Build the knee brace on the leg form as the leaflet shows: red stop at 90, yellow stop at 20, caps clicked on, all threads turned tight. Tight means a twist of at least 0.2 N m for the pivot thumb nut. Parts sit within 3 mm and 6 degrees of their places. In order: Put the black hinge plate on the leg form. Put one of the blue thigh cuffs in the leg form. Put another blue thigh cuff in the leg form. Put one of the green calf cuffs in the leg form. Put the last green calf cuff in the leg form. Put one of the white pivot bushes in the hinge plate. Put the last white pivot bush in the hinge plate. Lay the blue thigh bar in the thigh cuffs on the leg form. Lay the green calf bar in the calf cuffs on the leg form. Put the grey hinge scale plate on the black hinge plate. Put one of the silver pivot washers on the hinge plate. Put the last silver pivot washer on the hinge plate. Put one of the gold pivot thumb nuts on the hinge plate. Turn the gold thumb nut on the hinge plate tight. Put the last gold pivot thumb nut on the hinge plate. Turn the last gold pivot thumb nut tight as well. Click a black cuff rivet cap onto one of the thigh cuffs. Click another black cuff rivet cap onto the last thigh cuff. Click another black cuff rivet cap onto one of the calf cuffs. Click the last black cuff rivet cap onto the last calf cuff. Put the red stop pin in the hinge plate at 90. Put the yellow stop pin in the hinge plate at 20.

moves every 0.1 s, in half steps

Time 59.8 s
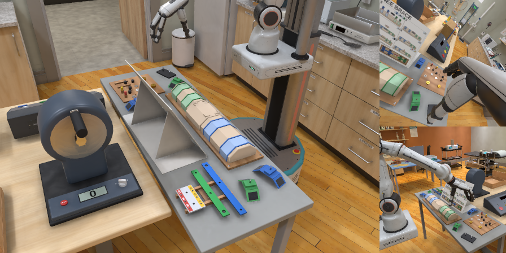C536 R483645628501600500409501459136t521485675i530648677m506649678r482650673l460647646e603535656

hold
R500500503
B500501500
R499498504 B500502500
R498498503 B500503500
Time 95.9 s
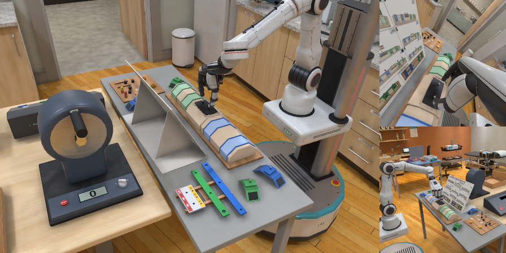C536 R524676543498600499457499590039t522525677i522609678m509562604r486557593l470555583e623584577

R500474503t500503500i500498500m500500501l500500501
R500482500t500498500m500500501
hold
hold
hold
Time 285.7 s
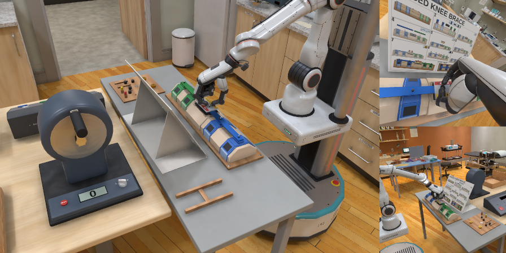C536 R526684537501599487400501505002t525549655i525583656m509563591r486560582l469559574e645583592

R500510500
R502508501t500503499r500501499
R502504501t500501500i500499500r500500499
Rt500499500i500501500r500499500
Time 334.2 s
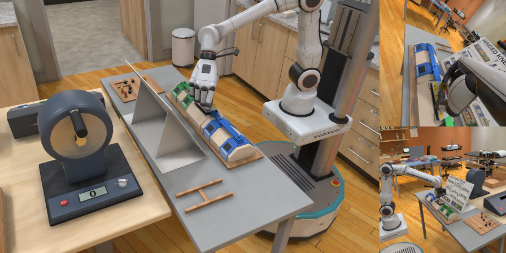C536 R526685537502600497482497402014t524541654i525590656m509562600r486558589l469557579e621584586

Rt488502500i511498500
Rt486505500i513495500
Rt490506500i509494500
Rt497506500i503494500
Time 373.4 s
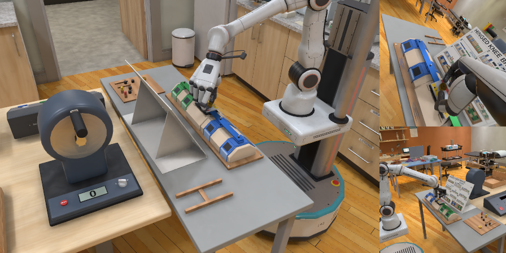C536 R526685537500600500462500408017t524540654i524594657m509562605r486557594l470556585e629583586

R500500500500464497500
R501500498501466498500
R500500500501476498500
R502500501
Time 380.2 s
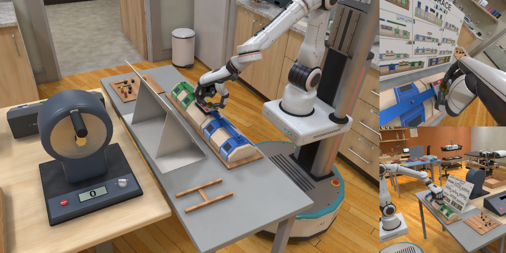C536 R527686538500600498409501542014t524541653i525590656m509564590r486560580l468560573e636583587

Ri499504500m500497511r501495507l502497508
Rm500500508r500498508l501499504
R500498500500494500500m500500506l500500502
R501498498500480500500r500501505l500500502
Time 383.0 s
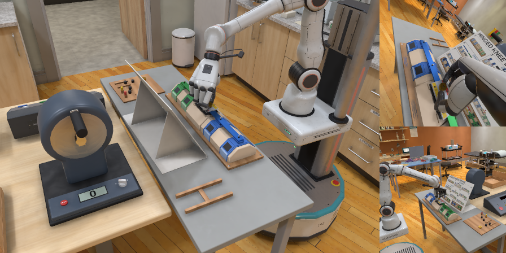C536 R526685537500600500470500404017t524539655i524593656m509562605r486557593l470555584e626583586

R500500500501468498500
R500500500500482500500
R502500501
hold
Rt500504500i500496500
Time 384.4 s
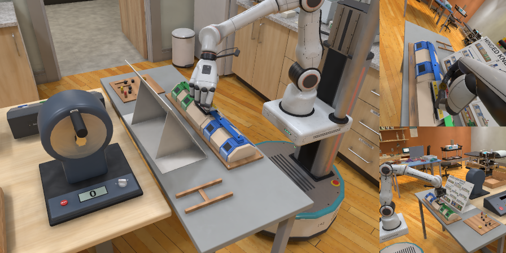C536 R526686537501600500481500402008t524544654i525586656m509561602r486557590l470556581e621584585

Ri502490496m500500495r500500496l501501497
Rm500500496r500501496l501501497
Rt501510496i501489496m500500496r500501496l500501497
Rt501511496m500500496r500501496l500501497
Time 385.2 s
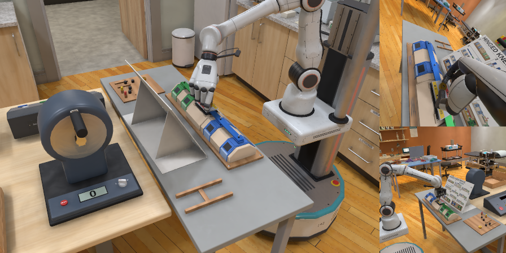C536 R526686537501600500478500402008t524545654i525585656m509562591r486559581l469559573e623584586

R502500501500536500500t502514495i502487494m500502499
R500500503500538500500r500502499
R502500504499536502500
R503500502499536502500
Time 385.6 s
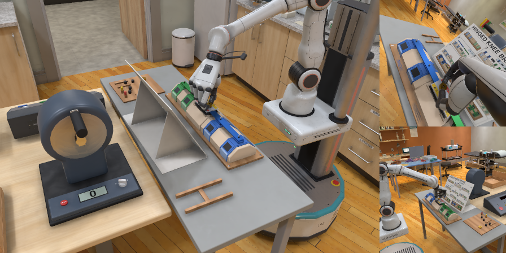C536 R526686537502600499450500413008t523545654i525585656m509564589r486561580l469559572e630583587

R502500501502536501500t504514494
R502500501502536501500
R503500502500536503500
R503500502499538502500
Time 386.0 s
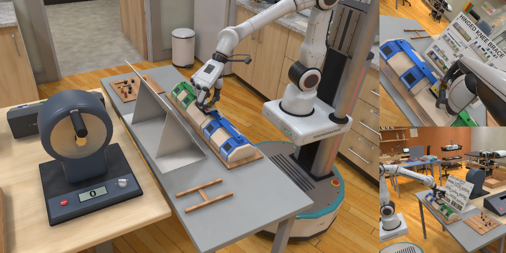C536 R526686537502600499428501431008t523545654i525585656m509564589r486562580l469559572e638583588

R502500501500536500500
R502498501502536501500
R503500500502536501500
R504500501502536501500
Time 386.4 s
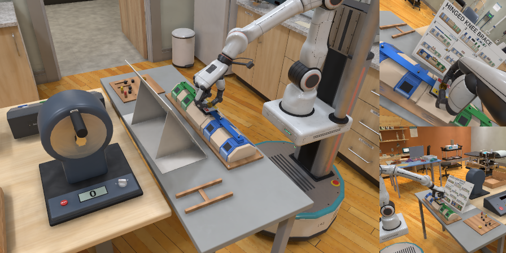C536 R526686537501600499413501450008t523545654i525585656m509564589r486562580l469559572e642583590

R502498501500536500500
R503500500500534500500
R503500500503534500500
R503500500503536500500
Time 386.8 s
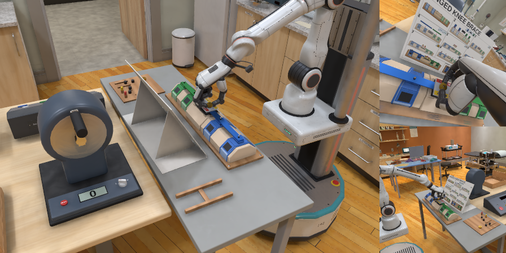C536 R526686538501600498402501478008t523546654i525585656m509564589r486562580l469559572e644583591

R503500500503536500500
R504500501503536500500
R504500501503536500500
R503500500500538500500
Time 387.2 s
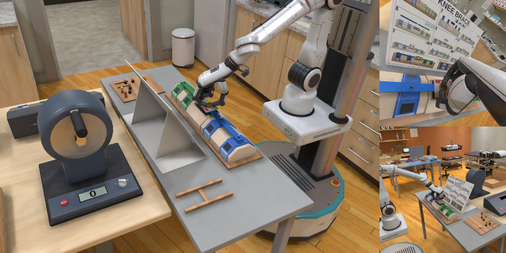C536 R526686538501600498400501506007t523546654i525585656m509564589r486562580l469559572e642583591

R503500500500538500500
R503500500503536500500
R503500500503536500500
R503500500501534498500
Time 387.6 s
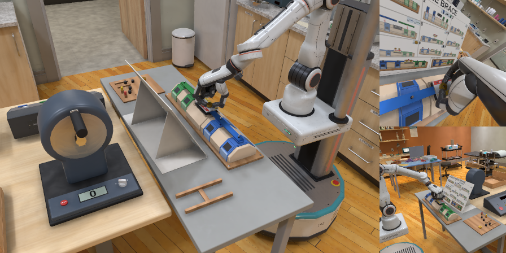C536 R526686538499600498406500533007t523546654i525585656m509564589r486562580l469559572e638583588

R503500500501520498500
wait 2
Rt503509497i502490496
Rt501503499i501497499
Rt500499500i500501500
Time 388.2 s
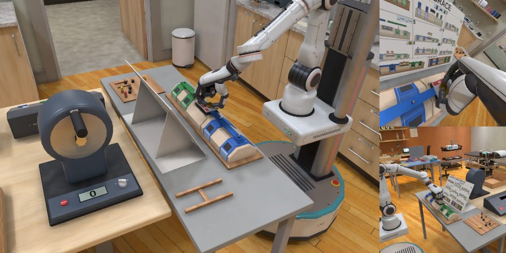C536 R527686538499600498409500542009t523545654i526586656m509564589r486562580l469559572e636583587

Rt500499500
Rt500498500i499501500
Rt500498500i499501500
Rt500495500i499506500m500499503r500499502l500499502
Rt501497500i499507500m500499508r500497505l501498505
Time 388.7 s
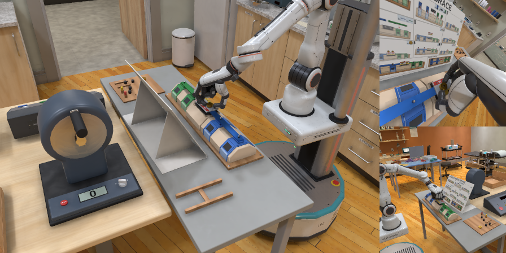C536 R527686538500600498409500542013t523542654i525589656m509564590r486561580l469559573e636583587

Ri499506500m500499508r500497509l501496506
Ri500504500m500500509r500499506l501498507
R500500503500496500500m500499508r500500505
R499498502500484500500t500500501r500500503l500501504
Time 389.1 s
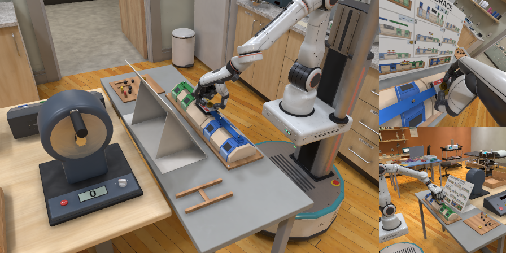C536 R527686538500600498408500539017t524540654i524595656m509562603r486558590l469556581e636583587

R499496502500470500500i499500501m499500503r500500503l500500503
R499496502500464500500r500500503
R499498502500462500500i500498500m500500501r500499502l501499501
R499498502499464502500i500498500
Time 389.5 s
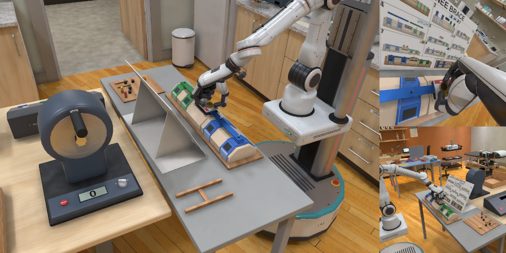C536 R526686538501600499401501513017t524540655i524595656m509562605r486558593l470555584e640583590

R499498502499464502500i500498500r500499501l501500501
R500498500499464502500
R499498502499464502500
R499498502500464500500
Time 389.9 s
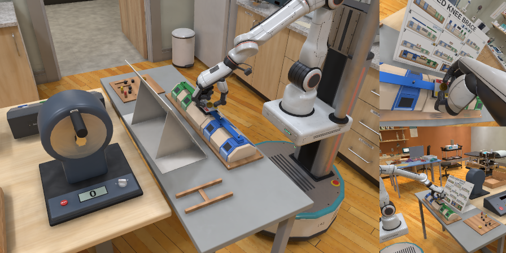C536 R526686537501600499401501488017t524540655i524594656m509562605r486557594l470556585e643583591

R499498502498466499500
R499498502497466500500
R498498503499466502500
R499498502499464502500
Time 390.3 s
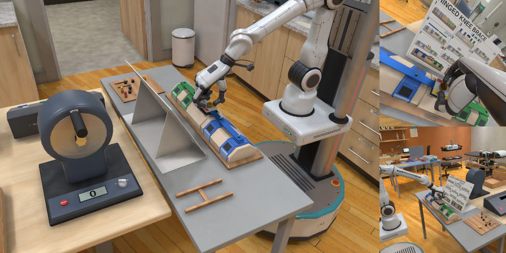C536 R526686538501600500407501462017t524540655i524594656m509562605r486557594l470556585e644583590

R499498502498464499500
R499498502498464499500
R498500499498464499500
R501500498498464499500
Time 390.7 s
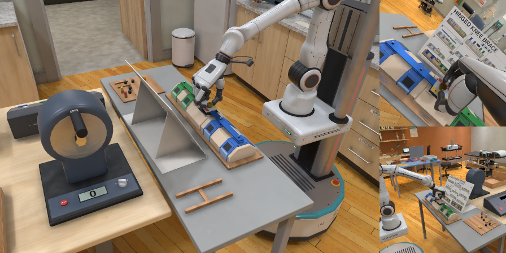C536 R526686537501600500424501435017t524540655i524594656m509562605r486557594l470556585e640583589

R500500500498464499500
R500498500498464499500
R498498499498464499500
R501500498498464499500
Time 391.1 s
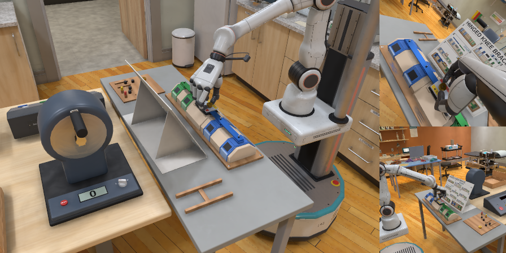C536 R526685537501600500444500417017t524540655i524594656m509562605r486557594l470556585e634583587

R500500500498464499500
R500500500500464500500
R500500500501464498500
R501500498500464497500
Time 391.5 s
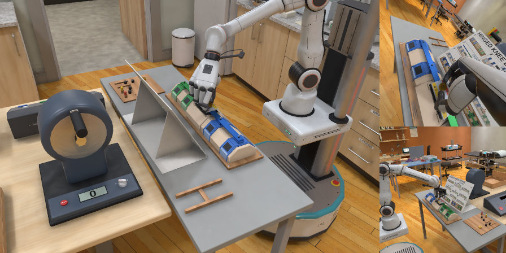C536 R526685537500600500469500405017t524540655i524594656m509562605r486557594l470556585e627583586

R500500500500466497500
R502500501500480497500
hold
R502498501500500500500
Rt500502500i500497500
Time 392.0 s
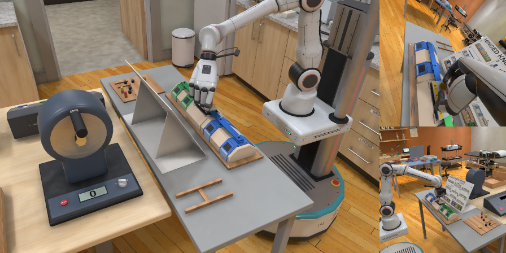C536 R526685537501600500482500402016t524540655i524594656m509562605r486557594l470556585e621584585

Rt501504500i501495500
Ri501495500
Rt500503500i500495500
Rt500498500i500495500
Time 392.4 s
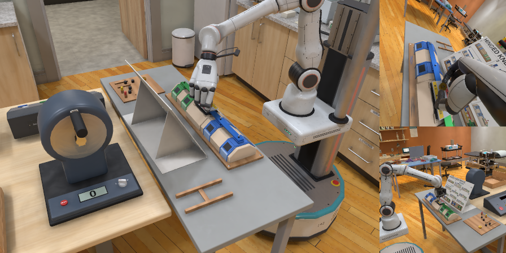C536 R526685537501600500482500402010t524543655i525588657m509562605r486557594l470556585e621584585

Ri501495500
Rt500502498i500497498l500500499
Rt501509497i501493496m500500496r500501496l500500497
R500500503t501514494i502488493r500500496l501500496
Rt501514495i502487494m500500495r500500496l501501496
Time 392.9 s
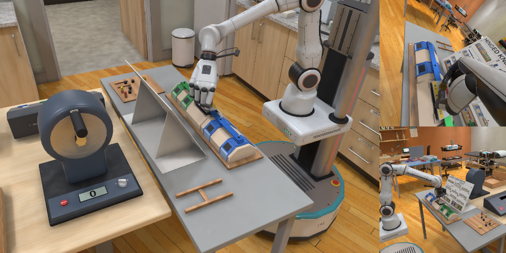C536 R526686537501600500481500402008t524544654i525586656m509562601r486557590l470556581e621584585

Rt501514495i502486494m500500495r500500496l501501496
Ri503486494r500500496l501501497
Rt502514495m500500496r500501496l500501497
Rm500500496r499501496l500501497
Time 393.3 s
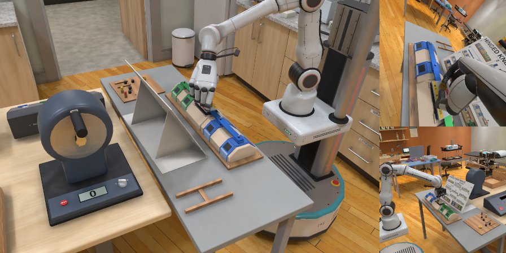C536 R526686537501600500481500402008t524545654i526585656m509562596r486558585l470557577e621584585

hold
R502498501500502500500m500500496r499501496l500501497
R502500501500514500500
R502502501500528500500m500501497r500502497l500501497
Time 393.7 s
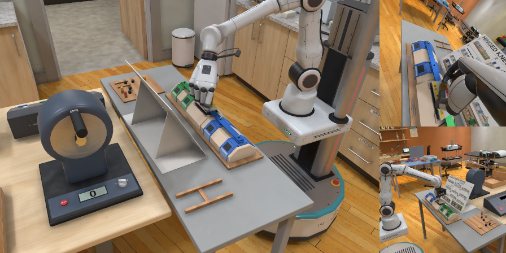C536 R526686537502600500474500403007t523545654i526585656m509562591r486559581l469559574e622584585

R502500504500536500500
R502500504499538502500m500502498r500502499
R500500503499536502500
R502500501499536502500
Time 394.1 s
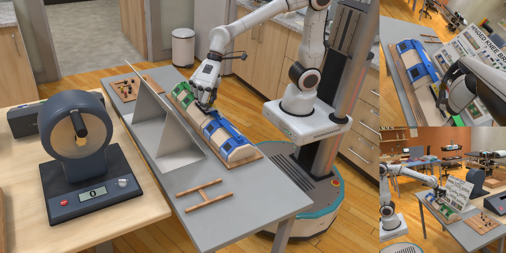C536 R526686537502600499448500414008t523545654i527584656m509564589r486561579l469559572e630583586

R502500501502536501500
R503500502502536501500
R503500502502536501500
R503500502502536501500
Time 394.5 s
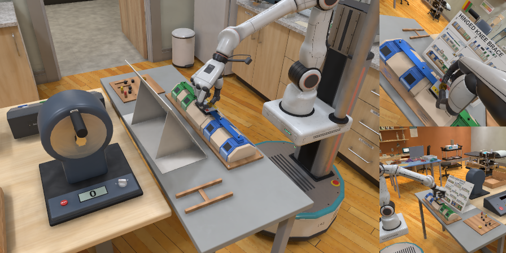C536 R526686537502600499427501432008t522545654i527585656m509564589r486561579l469559572e637583588

R502500501499536502500t505514495i501487494
R503500502499536502500
R504500501502536501500
R503500500502536501500
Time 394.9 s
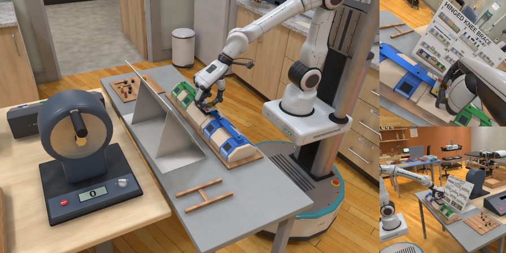C536 R526686537501600499411501455008t524545654i525585656m509564589r486561579l469559572e642583589

R503500500500536500500
R504500501500536500500
R504500501503536500500
R504500501503536500500
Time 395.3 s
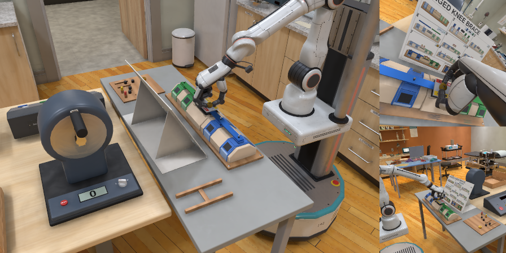C536 R526686538501600498402501481008t524545654i525585656m509564589r486561579l469559572e644583591

R503500500503536500500
R504500501502536501500
R504500501502536501500
R504502501501536498500
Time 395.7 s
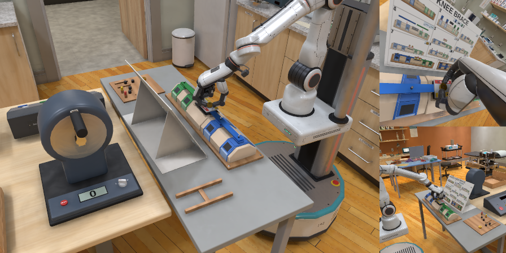C536 R526686538500600498400500508008t524546654i525585656m509564589r486561579l469559572e643583591

R503502500501538498500
R502500501503538500500
R504500501503536500500
R504502501501536498500
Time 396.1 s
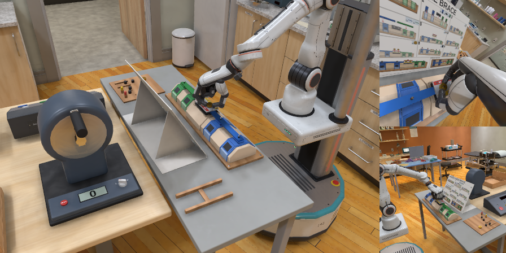C536 R526686538499600498406500535008t524546654i525585656m509564589r486561580l469559572e638583588

R504502501501524498500
hold
hold
R502498501500500500500
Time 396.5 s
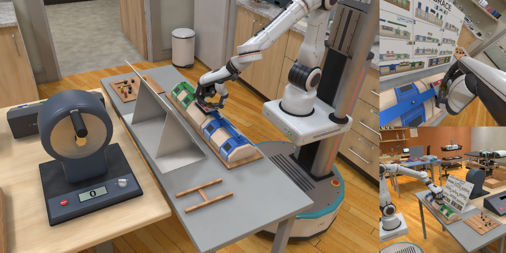C536 R526686538499600498409500542007t524546654i525585656m509564589r486561580l469559572e636583587

hold
hold
hold
R502498501500500500500
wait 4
Rt502507497i501493497
Rt499500500i500499500
Rt500499500i500501500
Rt501499500i500501500
Rt501498500i500501500r501500500l499500500
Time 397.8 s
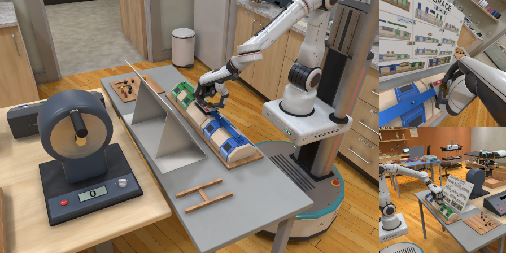C536 R526686538499600498409500541010t523544655i525587657m509564589r486561580l469559572e636583587

Rt501497500i500502500
Rt500495500i499507499m500498506r500500504l500498505
Rt500497500i499507499m500497510r499498505l501498504
Rt500499500i499504500m500497511r500495506l502498508
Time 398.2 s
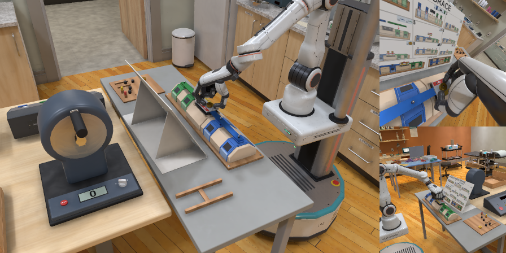C536 R527686538499600498409500541017t524539655i524593656m509562595r486560583l468557576e636583587

Rm500500509r500498507l501500505
R500500500501492498500i500499500m500501506l501500504
R500498500503478500500i500499500r499501505l500500502
R500498503502466501500l500500502
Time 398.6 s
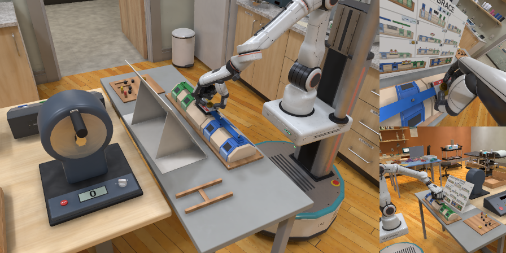C536 R526686538500600499406500534017t524540655i524594656m509562604r486558591l469557582e637583588

R500498503500464500500r500500503l500500502
R500498500500464500500m500500501l501499502
R500498500499464502500
R500498503497464500500l501499501
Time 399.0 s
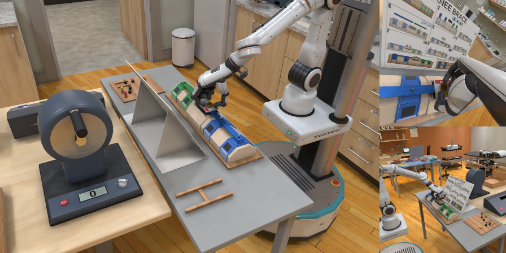C536 R526686538501600500400501507017t524540655i524594656m509562605r486558593l470556584e642583590

R499498502497464500500
R497498500499464502500
R499498502499464502500
R500498503500464500500
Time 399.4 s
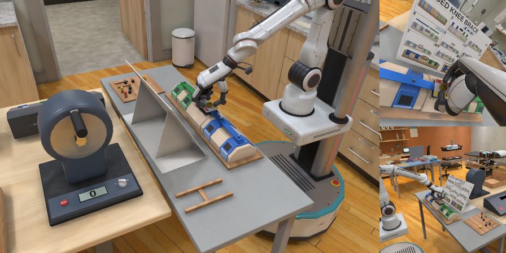C536 R526686537501600499402501479017t524540655i524594656m509562605r486558594l470555585e644583591

R499498502500466500500
R499498502497466500500
R499500502497464500500
R499500502498464499500
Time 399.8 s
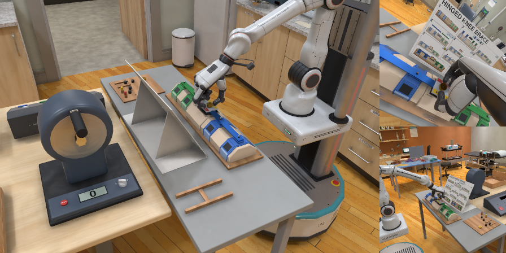C536 R526686537501600500412500453017t524540655i524594656m509562605r486558594l470555585e643583590

R500500500498466499500
R500498500498464499500
R500498500498464499500
R498500499498464499500
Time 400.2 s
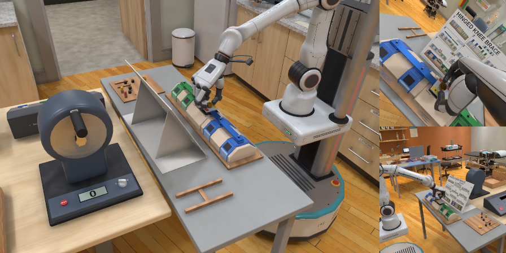C536 R526686537501600500428501431017t524540655i524594656m509562605r486558594l470555585e639583588

R498500499498464499500
R500500500498464499500
R500500500500464500500
R501500498500464500500
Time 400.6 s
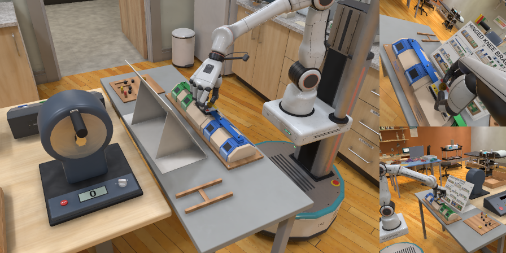C536 R526686537500600500449500414017t524540655i524594656m509562605r486558594l470555585e632583587

R501500498500464497500
R502500501500464497500
R500500500500464497500
R500500500500470500500
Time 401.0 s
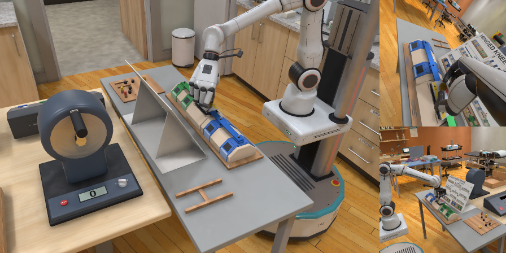C536 R526686537501600500475500403017t524540655i524594656m509562605r486558594l470555585e623584586

hold
R502498501500496497500
R502498501500500497500
Rt500505500i500495500
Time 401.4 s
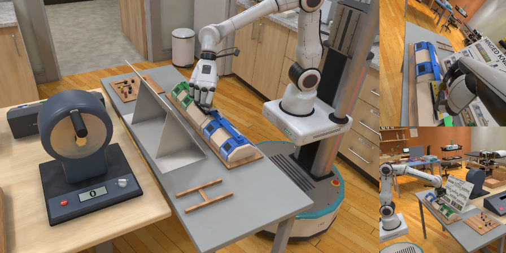C536 R526685536501600500482500402017t524540655i524594656m509562605r486558594l470555585e621584585

R502500501
Ri500495500
Rt500497500i501495500
Rt500497500i501495500
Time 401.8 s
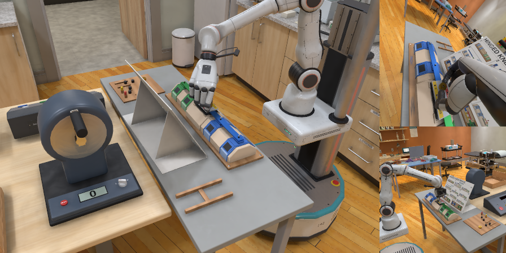C536 R526686537501600500482500402011t524543655i525588657m509562605r486558594l470555585e621584585

Rt500499500i500499500
Rt501505498i501496497m500500498r500500499l500500499
Rt501511496i501492495m500500495r500500496l500500496
Rt501511496i502490495l501501496
